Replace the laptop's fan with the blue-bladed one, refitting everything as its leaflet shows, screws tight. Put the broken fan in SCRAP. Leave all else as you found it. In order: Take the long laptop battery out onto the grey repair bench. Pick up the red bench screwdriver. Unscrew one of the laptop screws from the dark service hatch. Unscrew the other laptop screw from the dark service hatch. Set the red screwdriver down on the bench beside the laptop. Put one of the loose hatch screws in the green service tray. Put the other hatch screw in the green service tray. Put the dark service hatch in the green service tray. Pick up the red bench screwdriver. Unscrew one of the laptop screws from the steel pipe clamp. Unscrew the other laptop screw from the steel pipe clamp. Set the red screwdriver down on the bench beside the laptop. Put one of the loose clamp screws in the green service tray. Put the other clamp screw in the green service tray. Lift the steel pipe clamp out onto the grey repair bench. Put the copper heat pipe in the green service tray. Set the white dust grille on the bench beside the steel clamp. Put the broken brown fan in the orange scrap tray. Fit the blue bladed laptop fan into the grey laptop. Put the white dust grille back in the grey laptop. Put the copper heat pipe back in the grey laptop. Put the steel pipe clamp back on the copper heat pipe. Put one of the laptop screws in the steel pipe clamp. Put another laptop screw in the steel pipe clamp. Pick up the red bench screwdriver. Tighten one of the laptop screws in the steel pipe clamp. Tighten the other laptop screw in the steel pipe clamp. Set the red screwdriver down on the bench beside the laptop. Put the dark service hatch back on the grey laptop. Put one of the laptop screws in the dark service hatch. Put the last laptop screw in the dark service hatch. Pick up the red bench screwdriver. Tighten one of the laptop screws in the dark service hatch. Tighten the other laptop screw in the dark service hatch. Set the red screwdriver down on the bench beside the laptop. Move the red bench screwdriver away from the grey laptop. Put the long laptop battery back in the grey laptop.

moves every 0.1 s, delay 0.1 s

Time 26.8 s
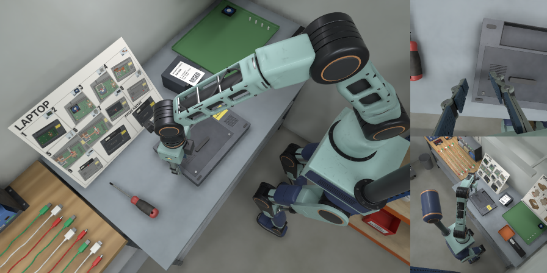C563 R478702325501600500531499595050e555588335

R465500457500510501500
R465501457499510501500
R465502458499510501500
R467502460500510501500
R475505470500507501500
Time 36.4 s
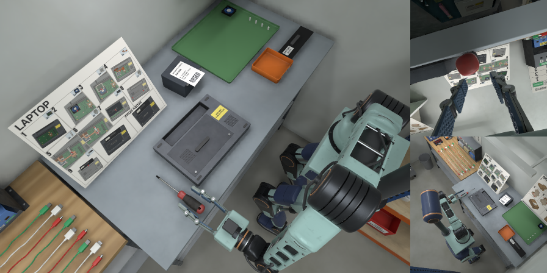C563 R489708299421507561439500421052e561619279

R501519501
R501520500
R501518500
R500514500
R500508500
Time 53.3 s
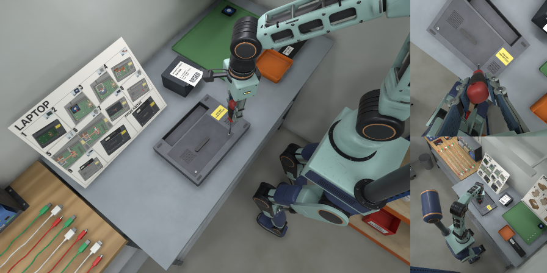C563 R523673359500600500480500598031e600564346

R499499499501557500500
R499500499501557500500
R499500499500557501500
R499500500500557501500
R499500500500558500500
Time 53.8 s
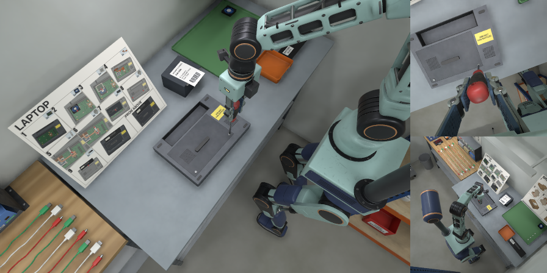C563 R522673358500600500577500564031e600564345

R499500500500558500500
R499500500501558500500
R499499500501557500500
R499499501500558500500
R499500501500558500500
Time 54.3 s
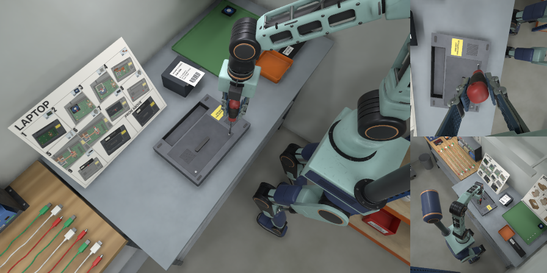C563 R522673358500600500592500461031e599565345

R500500501500554500500
R500500501501533500500
R500500500
R500500500500502500500
hold
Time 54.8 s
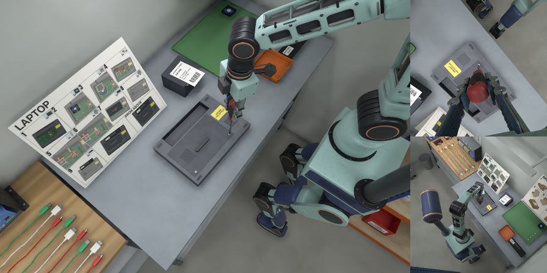C563 R521673359500600500543500410031e599565345

R500500500
R500504500
R500507499500496500500
R500505499500476500500
R501502499500454500500
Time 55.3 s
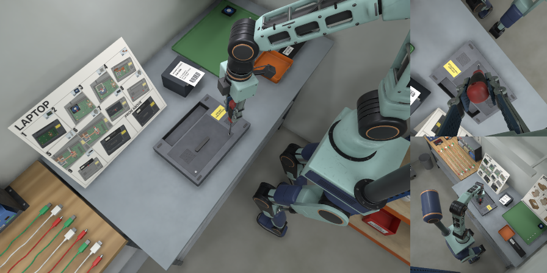C563 R521675359500600500544500410031e598565345

R501502499499445500500
R501502500499442500500
R501502500500442500500
R501502499500442500500
R501502500500441500500
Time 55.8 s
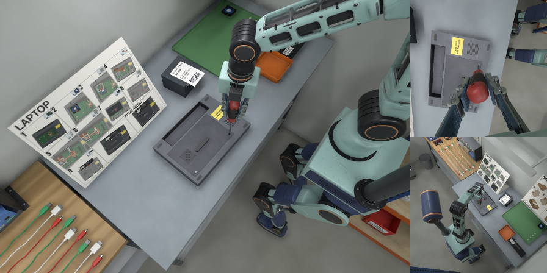C563 R522675358500600500599500485031e599565345

R501502500500442499500
R501502501500441500500
R501502501500442500500
R501502501500442500500
R500502501500442500500
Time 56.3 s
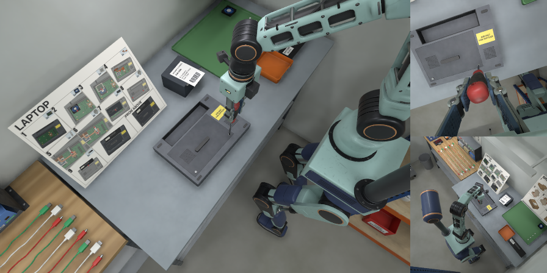C563 R522675358500600500559500581031e599565346

R500502501500442500500
R500502501500442500500
R500502501500442500500
R500502501500441500500
R499502501500442500500
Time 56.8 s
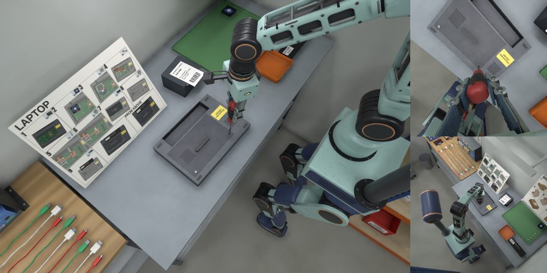C563 R522675359500600500456500590031e599565347

R499502501500443500500
R499502500500442500500
R499502500500442500500
R499502500500441500500
R499502500499445500500
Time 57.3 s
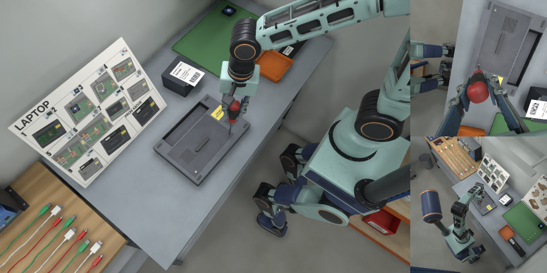C563 R522675359500600500400500504031e599565348

R500502500499465500500
R500502499500487500500
hold
R500502500
R500501500
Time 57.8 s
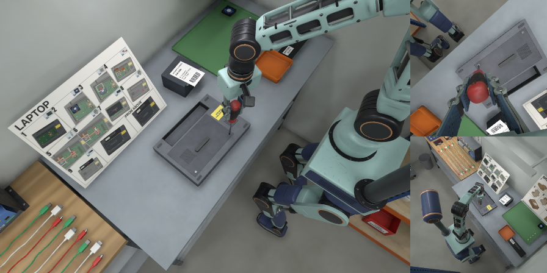C563 R522675359500600500412500453031e599565348

R500498500
R500494500500504500500
R501494501500524500500
R501498501500546500500
R501500500500555500500
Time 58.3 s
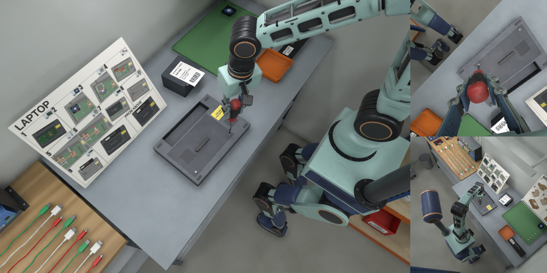C563 R522673359500600500405500468031e600565348

R501500499500556500500
R501500499501558500500
R501500499501557500500
R500499499500557500500
R500499499500557500500
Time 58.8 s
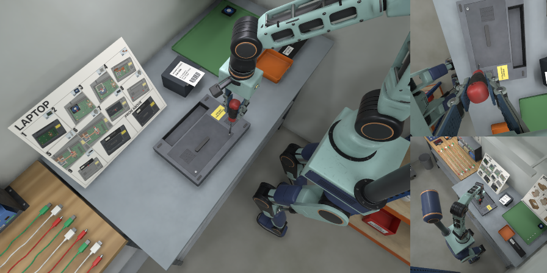C563 R522673359500600500426500567031e600564347

R500500499500558500500
R500500498500557500500
R500500499500557500500
R499500499500557500500
R499500499501557500500
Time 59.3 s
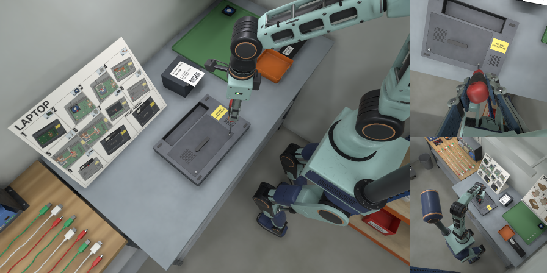C563 R523673359500600500524500597031e600564346

R499500499501557500500
R499499499500557501500
R499499500500557501500
R499500501500558500500
R498500500500558500500
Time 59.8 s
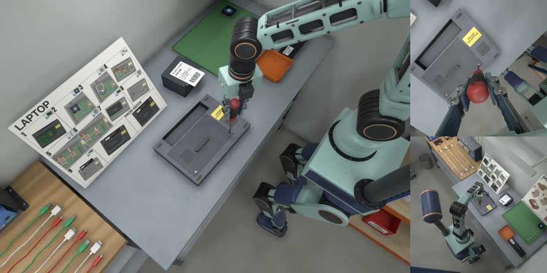C563 R522673358500600500597500525031e600564346

R499500500501558500500
R500500501501557500500
R500500501500557500500
R499500501500553500500
R499504501500534500500
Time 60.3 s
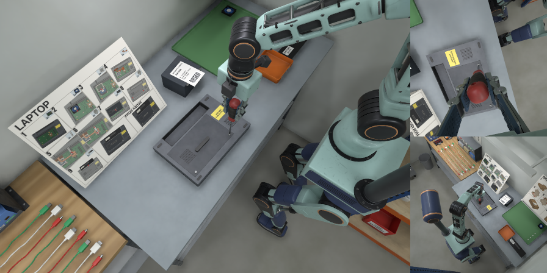C563 R521673358500600500568500426031e599565345

R500507500500508500500
R501505499500478500500
R501501499500455500500
R501501499500444500500
R501501500499442500500
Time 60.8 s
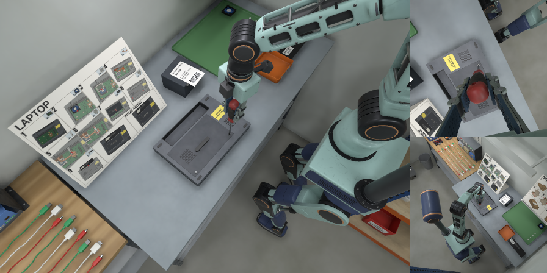C563 R521675358500600500570500429031e599565345

R501501500500441500500
R501501499500442500500
R501501500500442500500
R501501500500442499500
R501501500500442500500
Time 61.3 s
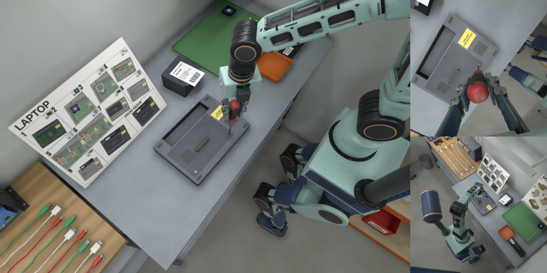C563 R522675358500600500596500529031e599565346

R501501501500442500500
R501501501500443500500
R500501501500443499500
R500501501500442500500
R500501501500442500500
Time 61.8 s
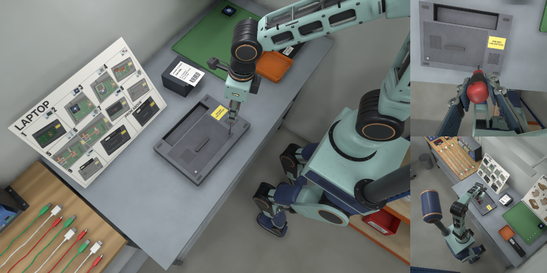C563 R522675358500600500519500598031e600565346

R500501501500444500500
R499501501500442500500
R499501501500442500500
R499501501500442500500
R499501501500443500500
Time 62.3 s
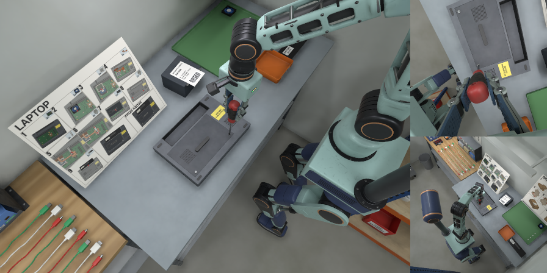C563 R522675359500600500422500562031e599565347

R499501500500442500500
R499501500500443500500
R499501500500446500500
R500501500499467500500
R500501500500488500500
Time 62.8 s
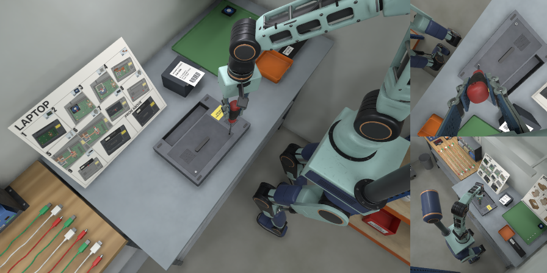C563 R522675359500600500407500463031e599565348

R500501500500498500500
hold
hold
R500498500
R500494500500505500500
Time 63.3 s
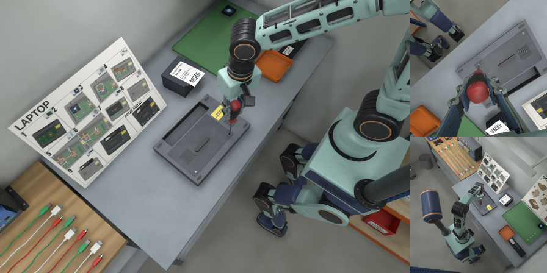C563 R522675359500600500412500452031e599565348

R501494500500525500500
R501497500500546500500
R501500500500556500500
R501500500500558500500
R501500500501558500500
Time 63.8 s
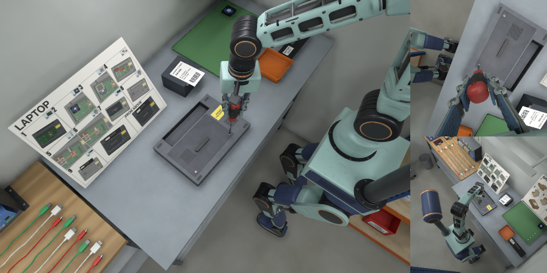C563 R522673359500600500400500508031e600564347

R500500499501557500500
R500500499500557500500
R500499499500557500500
R500499499500558500500
R500500498500557500500
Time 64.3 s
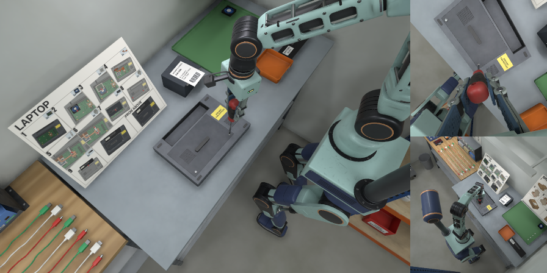C563 R522673359500600500460500592031e600564347

R500500499500557500500
R500500499500558500500
R499500499501557500500
R499500499501557500500
R499500500500557501500
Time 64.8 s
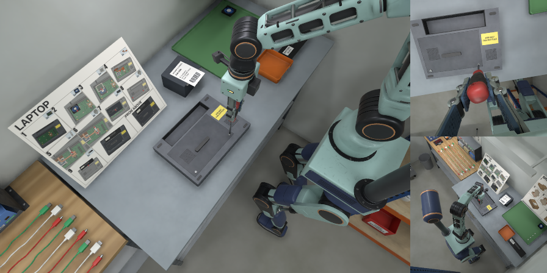C563 R522673358500600500563500578031e600564346

R499500500500558501500
R499499500500558500500
R499499500500558500500
R499500501500557500500
R499500501501557500500
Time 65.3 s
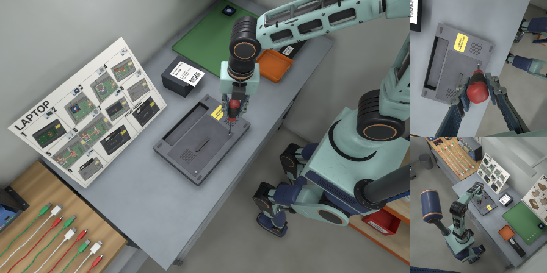C563 R522673358500600500598500481031e600564346

R499500501501558500500
R500501501500554500500
R500504500500534500500
R500506500500508500500
R500505500500478500500
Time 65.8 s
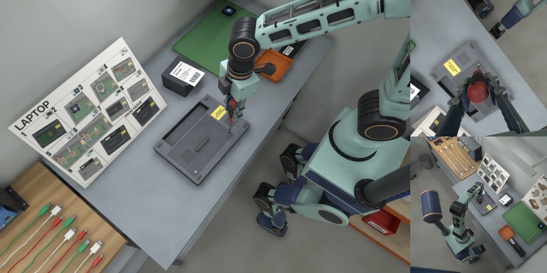C563 R521674359500600500544500410031e599565345

R501502499500454500500
R501502499500444500500
R501502499500441500500
R501502500500442500500
R501502500500441500500
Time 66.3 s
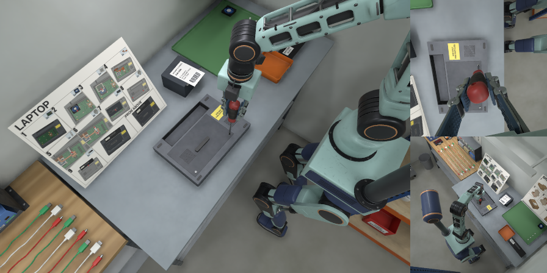C563 R522675358500600500594500465031e599565346

R501502500500441500500
R501502500500442500500
R501502501500442500500
R500502501500441500500
R500502501500441500500
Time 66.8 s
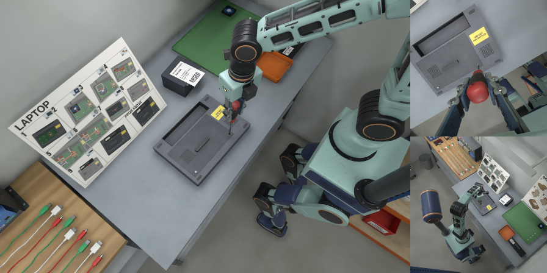C563 R522675358500600500575500566031e600565346

R500502501500441500500
R500502501500442500500
R500502501500442500500
R500502501500441500500
R500502500500442500500
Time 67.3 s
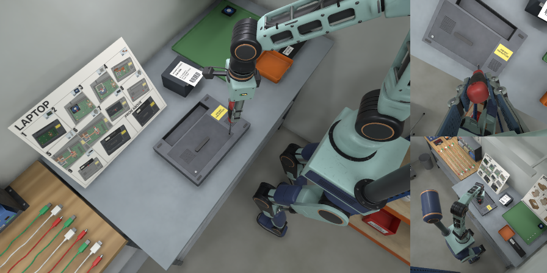C563 R522675359500600500476500597031e600565347

R500502500500441500500
R499502500500442500500
R499502501499441500500
R499502501499442500500
R499502500500441500500
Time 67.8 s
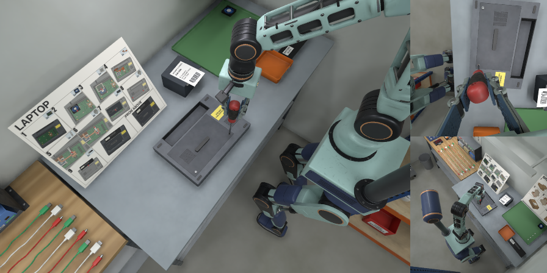C563 R522675359500600500403500525031e599565348

R499502499500445500500
R500502500500466500500
R500502500500487500500
hold
R500502500500499500500
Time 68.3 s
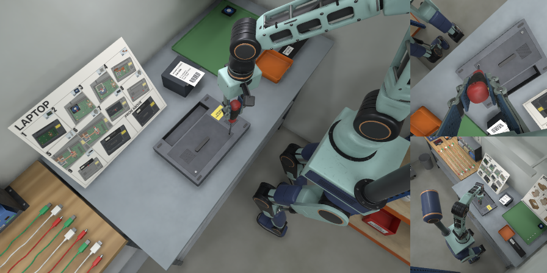C563 R522675359500600500411500454031e599565349

hold
hold
R500498500
R500494500500504500500
R500494500500524500500
